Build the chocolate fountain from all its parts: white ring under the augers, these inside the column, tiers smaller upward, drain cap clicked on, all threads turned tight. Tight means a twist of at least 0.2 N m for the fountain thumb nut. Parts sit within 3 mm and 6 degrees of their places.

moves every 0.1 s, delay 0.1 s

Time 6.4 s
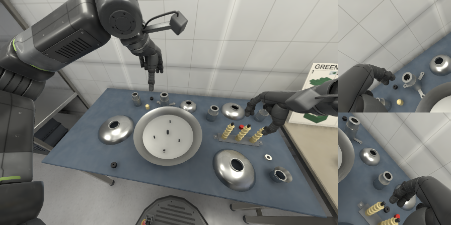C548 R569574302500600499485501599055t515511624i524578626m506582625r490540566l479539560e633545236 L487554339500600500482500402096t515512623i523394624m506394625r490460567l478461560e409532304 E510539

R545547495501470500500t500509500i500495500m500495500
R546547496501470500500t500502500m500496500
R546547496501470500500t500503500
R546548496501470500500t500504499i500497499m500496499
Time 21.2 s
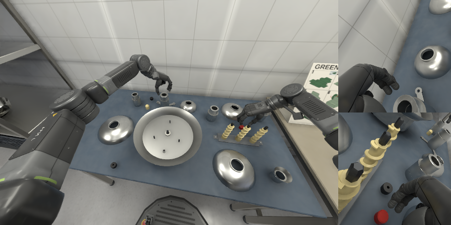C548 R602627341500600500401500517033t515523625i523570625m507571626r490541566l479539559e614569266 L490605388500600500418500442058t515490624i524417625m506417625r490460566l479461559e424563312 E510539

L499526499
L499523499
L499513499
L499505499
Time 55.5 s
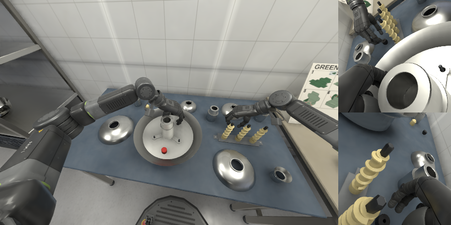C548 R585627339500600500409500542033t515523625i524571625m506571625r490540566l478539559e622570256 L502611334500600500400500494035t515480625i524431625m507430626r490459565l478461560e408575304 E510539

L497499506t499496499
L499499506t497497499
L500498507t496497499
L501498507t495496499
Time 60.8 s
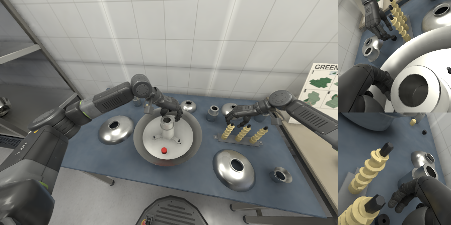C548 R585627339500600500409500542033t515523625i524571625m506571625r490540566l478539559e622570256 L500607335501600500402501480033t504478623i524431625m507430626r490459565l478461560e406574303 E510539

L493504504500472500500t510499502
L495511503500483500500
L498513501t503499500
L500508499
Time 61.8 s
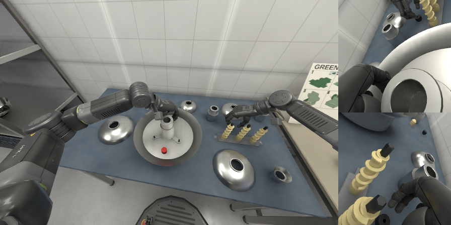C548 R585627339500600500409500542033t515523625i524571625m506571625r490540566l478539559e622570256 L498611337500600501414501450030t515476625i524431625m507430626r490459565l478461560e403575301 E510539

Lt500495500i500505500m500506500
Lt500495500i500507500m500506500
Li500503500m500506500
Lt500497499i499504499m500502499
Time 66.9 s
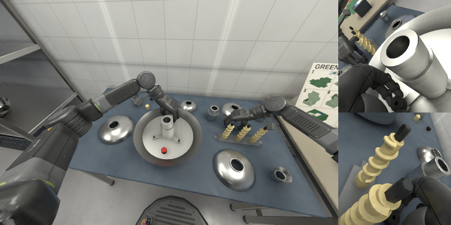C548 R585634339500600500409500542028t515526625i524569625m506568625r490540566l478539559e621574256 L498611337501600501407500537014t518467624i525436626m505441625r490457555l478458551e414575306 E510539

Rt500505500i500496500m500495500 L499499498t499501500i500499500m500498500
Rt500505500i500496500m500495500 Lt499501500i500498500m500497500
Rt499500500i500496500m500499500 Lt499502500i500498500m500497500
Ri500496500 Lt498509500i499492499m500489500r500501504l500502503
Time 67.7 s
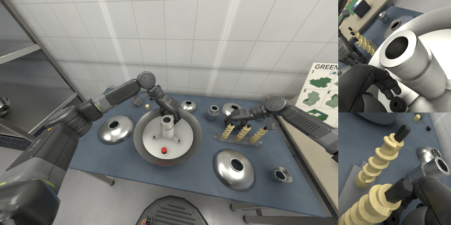C548 R585634339500600500409500542020t514528625i524560626m506565625r490540566l478539559e621574256 L498611337501600501407500538035t515477624i524428625m506426625r490459561l478460555e414575306 E510539

Rt501509498r500500497 Lm500503500r500500502l500500503
R499491500i499497499m500496499l501500497 L499491500r500500502
R499478500t501508499i500495499m500495499r500500497 L499478501500499500500r500500502
R498461499t501509498r500500497l500500498 L497471506500494500500r500500502l501500501
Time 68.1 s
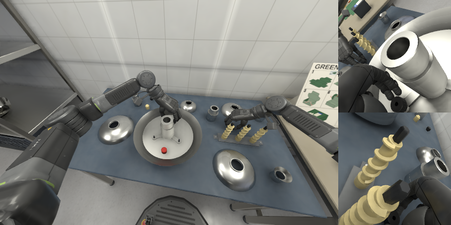C548 R585632339500600500409500542018t515531624i523562626m507564625r490540563l479539557e621573256 L498610337501600500407500538033t516477624i524429626m506429625r490459564l478461558e414575306 E510539

R497448498500501500500r500500497l500500498e506478499 L492474514500487500500l501500501
R490441495500505500500m499495498r500500497l500501498e508475496 L485484526500477500500
R479440492500510500500r500500497l500501498e509474493 L480492538500468499500t499500500
R469446487500514500500 L476499546500460499500
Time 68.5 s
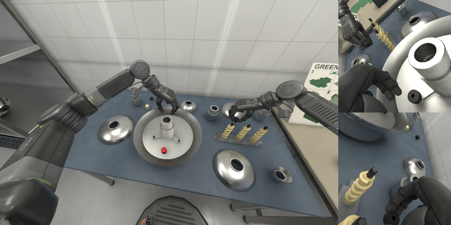C548 R583612338500600500411500546017t515531625i524561626m506564626r490540560l479540554e623566255 L494601345500600500401500516033t516477625i524429626m506429625r490459566l479461559e412570307 E510539

R465452486500517500500t501510497i499495498r500501498l500501498 L474502550500457500500
R459465483500520501500t501511497m500494498 L474508552500455500500e491494496
R451482481499524501500t501512497i499494498 L475516552500456500500
R443495477499527501500m500493497r499501499l500501499 L475522552501455500500
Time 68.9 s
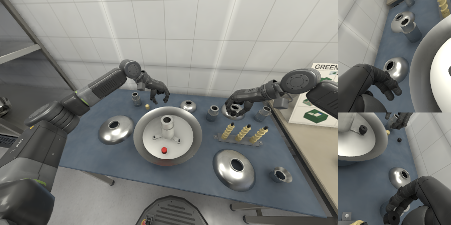C548 R568596332500600501425500566017t515531625i524561625m506563626r490541557l478541552e627558252 L485603365501600500409500458033t515477624i524429626m506429625r490459566l479461559e407569305 E510539

R439501476499529501500 L475525551501456500500
R439504476500530501500r500501499 L475524551501456500500
R438504476500531500500 L475524551500456501500
R436504475500532500500t501513496r500502499 L476525551500456501500
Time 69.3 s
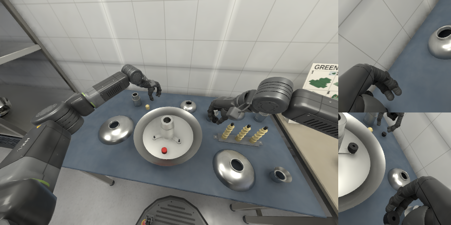C548 R545597323501600500457500590016t515531625i524561625m506563625r490542556l478542551e623555257 L475613386501600500449500414033t515477624i524429626m506429625r490459566l479461559e410570306 E510539

R437504475500532501500e445496558 L477524549501458501500
R439504476500530501500 L481524540501465501500
R444504478500528501500 L487522527501476501500
R454506482500523500500 L493518514501486501500
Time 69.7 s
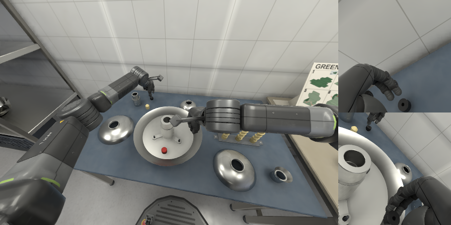C548 R520598314500600500497500600016t515531625i524561625m506563625r490543556l478542551e603554279 L467623404501600499500499400033t515477624i524429626m506429625r490459566l479461559e425571310 E510539

R470512487500516500500e455504522 L497510504
R484513492500509500500e475500510
R495507496e491498503
Rt500509498i499496499m500495499 L502498499
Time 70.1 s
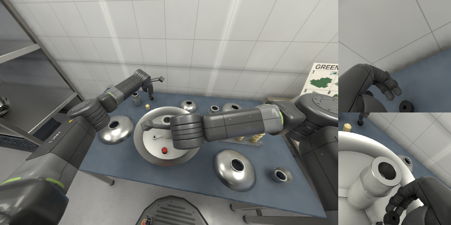C548 R509603310500600500517500599016t515531625i524561625m506563625r490543556l478542551e584555290 L465627407501600500508500400033t515477624i524429626m506429625r490459566l479461559e431573311 E510539

Rm500495498
hold
hold
hold
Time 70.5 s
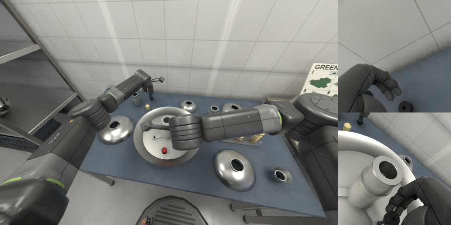C548 R509603310500600500517500599017t515530625i524561625m506563625r490543556l478542551e583555290 L466627407500600500508500400033t515477624i524429626m506429625r490459566l479461559e431573311 E510539

hold
R501500499 L501497498
hold
hold
hold
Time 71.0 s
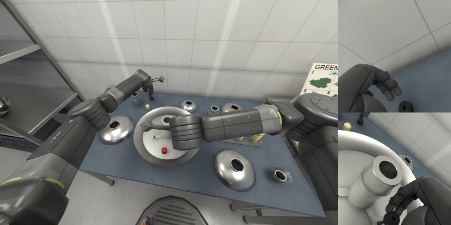C548 R509604310500600500517500599017t515530625i524561625m506563625r490543556l478542551e583555290 L466626407500600500508500400033t515477624i524429626m506429625r490459566l479461559e431572311 E510539

R501500499
R501502499
R500504499
R499504499
R499504499
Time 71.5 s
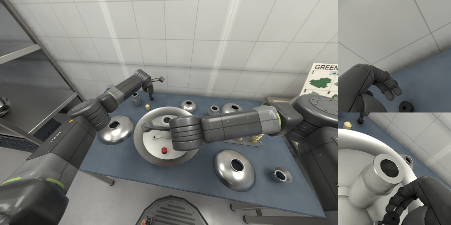C548 R509605310500600500517500599017t515530625i524561625m506563625r490543556l478542551e584555290 L466626407500600500508500400033t515477624i524429626m506429625r490459566l479461559e431572311 E510539

R500504500
R500504500
R501504499
R501505499
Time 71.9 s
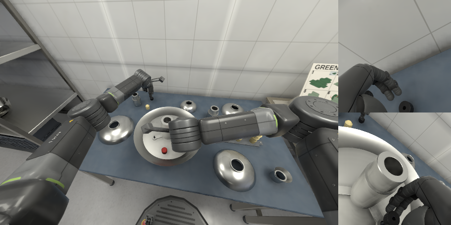C548 R508607310500600500517500599017t515530625i524561625m506563625r490543556l478542551e583557290 L466626407500600500508500400033t515477624i524429626m506429625r490459566l479461559e431572311 E510539

R501505499
R500505499
R500504499
R500504499
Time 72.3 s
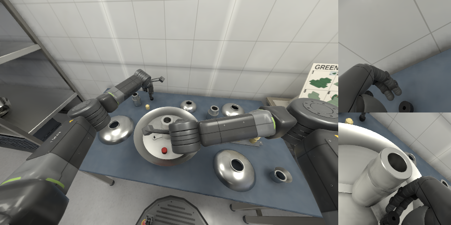C548 R508609310500600500517500599017t515530625i524561625m506563625r490543556l478542551e583558290 L466626407500600500508500400033t515477624i524429626m506429625r490459566l479461559e431572311 E510539

R501504499
R501504499
Rt502511497i499497499
R500499499t502512496i499496498
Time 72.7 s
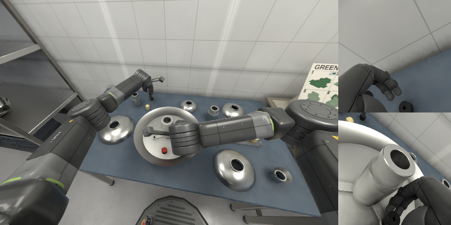C548 R508611310500600500517500599017t515530625i524560625m506563625r490543556l478542551e583559290 L466626407500600500508500400033t515477624i524429626m506429625r490459566l479461559e431572312 E510539

hold
Rt502512497m500495498
Ri499496499
hold
hold
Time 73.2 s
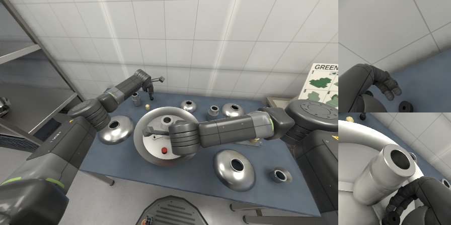C548 R508611310500600500517500599017t515530625i523560625m506563625r490543556l478542551e583559290 L466626407500600500508500400033t515477624i524429626m506429625r490459566l479461559e431572312 E510539

R501498499t501508498i499497499m500496499
Rt500502500i500499500m500499500
R500497499t500499500i500501500m500501500
R500497499500503500500t500499500i500501500m500501500
R500499499500514500500t500498500i500502500m500502500e488495505
R501501499499527500500t500498500i500503500m500502500e476483509
R501500499500538500500t500495500i500506500m500506500r500499502l500499501e465471511
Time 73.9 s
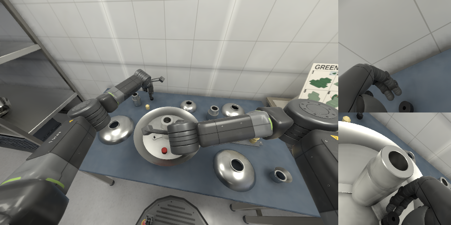C548 R508610310500600500524500597021t515528625i524562625m506565625r490543556l478542551e581559290 L466626407500600500508500400033t515477624i524429626m506429625r490459566l479461559e431572311 E510539

R501499499500543500500i500506500r500498505l501498505e462466509
R501498499500539500500m500503500r500499504l500499503e466469505
R502498500500530500500r500497504l501499505e476476502
R506499502500517500500i500501500r500498504l500499504e490480499
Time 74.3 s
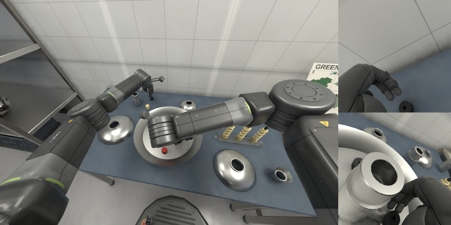C548 R509610310500600500570500571031t514524625i524569625m506571625r490542560l478540555e568547294 L466626407500600500508500400033t515477624i524429626m506429625r490459566l479461559e431572311 E510539

R510499506e501486498
R508498513l500499502e504492498
R503499518500500500500t501502499r500500502
R505499518t502507499l501500501
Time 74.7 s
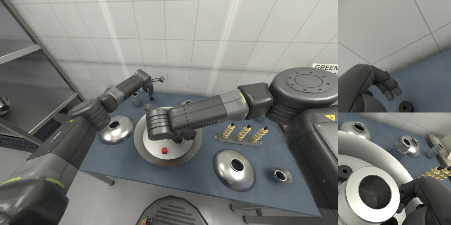C548 R511610312500600500580501560037t513518625i524569625m506570625r490540564l478539558e566541294 L466627407500600500508500400033t515477624i524429626m506429625r490459566l479461559e431573312 E510539

R512500514t502510498
R518500503t501510498r500501501
R519499492t499509498
R513499481
